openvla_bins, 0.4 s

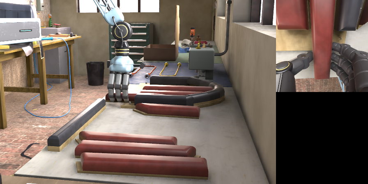R -72 17 1561, -2 99 16, -21 15 -96, 40, tips 0 -32 175, 30 29 177, 0 31 177, -30 32 177. Camera 394, 0 -98 -22

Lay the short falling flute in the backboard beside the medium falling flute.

128 126 128 129 129 130 71 128 117 131 128 135 129 128 136 130 128 136 130
